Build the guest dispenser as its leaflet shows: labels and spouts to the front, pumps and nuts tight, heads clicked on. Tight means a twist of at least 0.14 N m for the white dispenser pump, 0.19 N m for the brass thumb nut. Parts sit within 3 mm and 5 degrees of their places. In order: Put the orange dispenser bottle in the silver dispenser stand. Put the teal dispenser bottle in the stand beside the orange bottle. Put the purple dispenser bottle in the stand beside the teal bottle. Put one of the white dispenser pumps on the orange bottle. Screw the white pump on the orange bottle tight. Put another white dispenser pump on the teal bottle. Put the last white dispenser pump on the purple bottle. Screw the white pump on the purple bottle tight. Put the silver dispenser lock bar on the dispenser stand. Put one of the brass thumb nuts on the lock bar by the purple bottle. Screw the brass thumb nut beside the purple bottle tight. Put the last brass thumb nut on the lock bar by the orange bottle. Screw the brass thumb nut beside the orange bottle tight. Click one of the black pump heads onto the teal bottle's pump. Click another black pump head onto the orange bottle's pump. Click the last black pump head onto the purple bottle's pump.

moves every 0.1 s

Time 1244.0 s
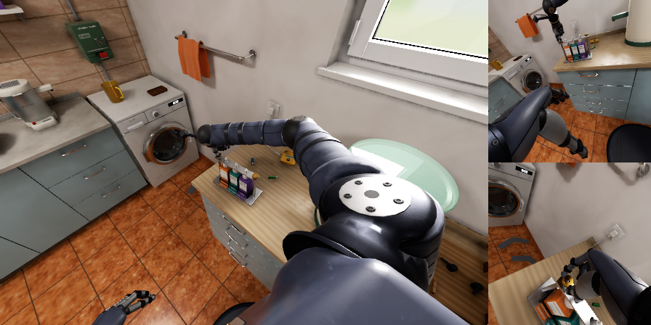C547 R470647406500600500522500598003t502532625i527556626m507545569r490542562l478541556e538576354 L434655257533594507493510401096t515512623i521394624m504394625r487393622l472396602e457626166 E456547

Rt510507498i495494497
Rt511508498i495494497
Rt511509497i494493497
Rt511510497i494493497
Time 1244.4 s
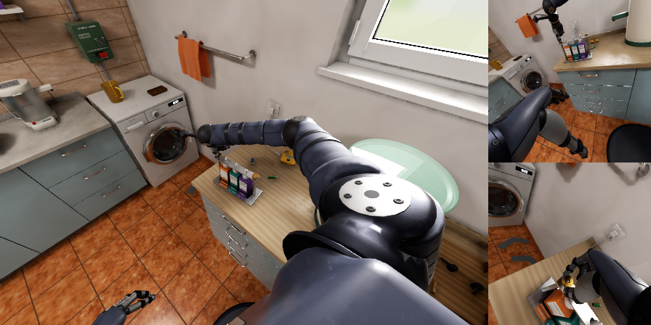C547 R470647406500600500521500598009t508529625i521560626m507545569r490542562l478541556e538576354 L434655257533594507493510401096t515512623i521394624m504394625r487393622l472396602e457626166 E456547

Rt510511497
Ri497490497
Rt503500500i498501500
Rt501497499i499504500
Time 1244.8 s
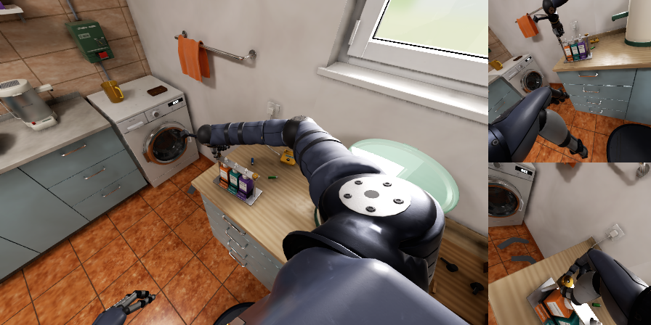C547 R470647406500600500522500598011t514527625i515562626m507545569r490542562l478541556e537576354 L434655257533594507493510401096t515512623i521394624m504394625r487393622l472396602e457626166 E456547

Rt500496499i500505499
Rt497498499i503503499
R500500500t491501500i509500500
Rt486505500i513496500
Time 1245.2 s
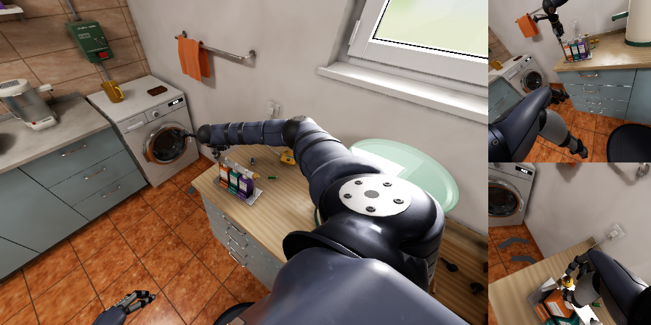C547 R470647406500600500522500598015t508525624i522566625m507545569r490542562l478541556e538576354 L434655257533594507493510401096t515512623i521394624m504394625r487393622l472396602e457626166 E456547

Rt487507500i512493500
Rt494508500i506492500
Rt502509500i498491499
Rt508511499i494489497
